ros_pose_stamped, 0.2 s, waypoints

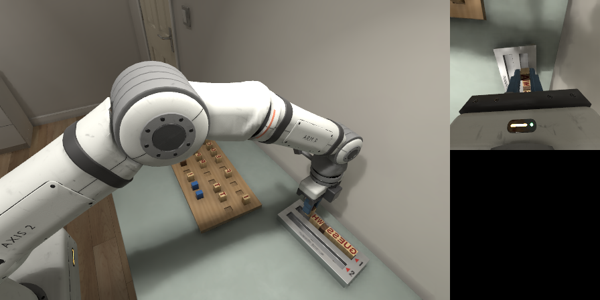R 749 -76 908, 1 0 -100, 100 9 1, 19. Base. Camera 360 -267 1417, 39 65 -65, 87 -50 1
pose: {position: {x: 0.7490, y: -0.0761, z: 0.9081}, orientation: {x: 0.674, y: 0.738, z: 0.004, w: 0.006}}
gripper: {position: 0.0188}
base: {forward: 0.0000, left: 0.0000, turn_left: 0.000}

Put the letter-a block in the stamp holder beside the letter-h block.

pose: {position: {x: 0.7492, y: -0.0761, z: 0.8947}, orientation: {x: 0.674, y: 0.738, z: 0.004, w: 0.006}}
gripper: {position: 0.0090}
base: {forward: -0.0002, left: 0.0000, turn_left: 0.000}
